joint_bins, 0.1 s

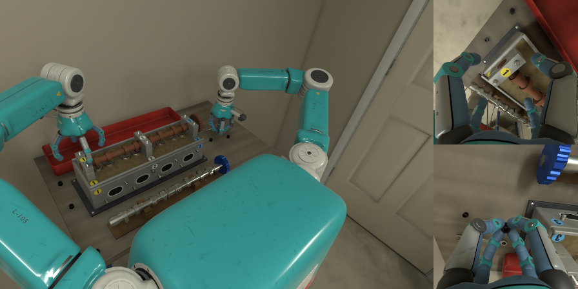R joints 96 82 -80 114 106 -87 2, 422 -317 115, 0 0 -100, 64 77 0, 10, tips 0 -12 123, 12 0 123, 0 12 123, -11 0 123. L joints 114 50 -88 84 -65 90 56, 502 151 190, 1 0 -100, 100 -2 1, 95, tips 0 54 124, 54 0 123, 0 -54 123, -54 0 123. Torso joints 335. Base. Camera -132 300 732, 52 -57 -64, -66 -74 12

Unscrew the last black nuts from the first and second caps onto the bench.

120 128 125 129 122 135 134 0 128 128 128 128 128 128 128 128 128 128 128 128 128 128 128 128 128 128 128 193 128 128 128 128 128 128 128 128 128 128 128 128 128 128 128 128
